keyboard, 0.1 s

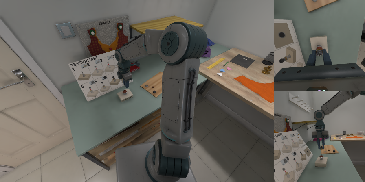R -74 524 526, 0 100 -1, 51 -1 -86, 20. Base. Camera 641, 0 75 67, 100 0 0

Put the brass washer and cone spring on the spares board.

> d18 f1 w9 x2
